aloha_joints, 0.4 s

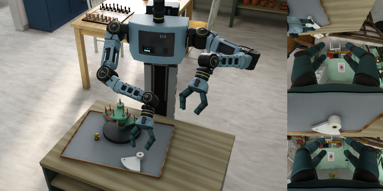R joints 55 4 -72 74 0 -73 -16, 643 19 887, 81 -6 -58, 8 100 1, 48, tips 19 -32 131, 19 33 131, -19 32 131, -19 -32 131. L joints 74 65 -60 115 69 -67 -61, 572 224 1075, 66 -24 -71, 34 94 0, 49, tips 18 32 131, 19 -32 131, -19 -32 131, -19 32 131. Torso joints 679. Base. Camera 1602 237 1889, -79 -16 -59, -20 98 -1
[1.296, 1.130, -1.045, 2.003, 1.203, -1.174, -1.061, 0.44, 0.018, 0.032, 0.131, 0.019, -0.032, 0.131, -0.019, -0.032, 0.131, -0.019, 0.032, 0.131, 0.961, 0.071, -1.249, 1.283, 0.008, -1.275, -0.271, 0.43, 0.019, -0.032, 0.131, 0.019, 0.033, 0.131, -0.019, 0.032, 0.131, -0.019, -0.032, 0.131, 0.679, 0.000, 0.000, 0.000]

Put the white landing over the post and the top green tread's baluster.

[1.296, 1.130, -1.045, 2.003, 1.203, -1.173, -1.061, 0.43, 0.019, 0.033, 0.131, 0.019, -0.032, 0.131, -0.019, -0.032, 0.131, -0.019, 0.032, 0.131, 0.922, 0.030, -1.280, 1.132, -0.065, -1.143, -0.204, 0.22, 0.019, -0.019, 0.131, 0.019, 0.020, 0.131, -0.019, 0.020, 0.131, -0.019, -0.020, 0.131, 0.679, 0.000, 0.000, 0.000]
